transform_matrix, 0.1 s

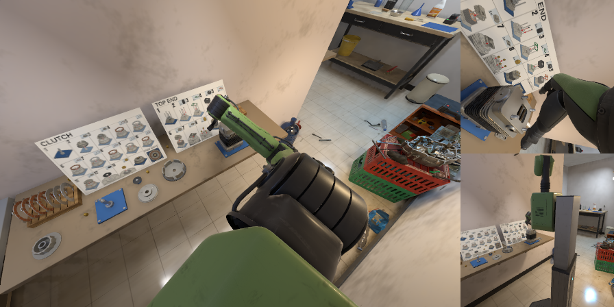R 491 -494 242, -17 -58 -79, 96 -28 0, 71, tips 15 -12 123, 15 104 124, 6 44 80, -10 40 66. Base. Head -49 54. Camera 98 -55 750, 38 -44 -81, -75 -66 0
matrix: 0.220 0.960 -0.175 0.491 0.761 -0.281 -0.585 -0.494 -0.610 -0.004 -0.792 0.242; gripper: 0.071; thumb: 0.015 -0.012 0.123; index: 0.015 0.104 0.124; middle: 0.006 0.044 0.080; ring: -0.010 0.040 0.066
base: 0.000 0.000 0.000
head: -0.850 0.950

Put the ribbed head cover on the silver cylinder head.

matrix: 0.220 0.960 -0.174 0.491 0.761 -0.281 -0.584 -0.494 -0.610 -0.004 -0.793 0.242; index: 0.015 0.106 0.124; middle: 0.006 0.043 0.075
head: -0.848 0.950
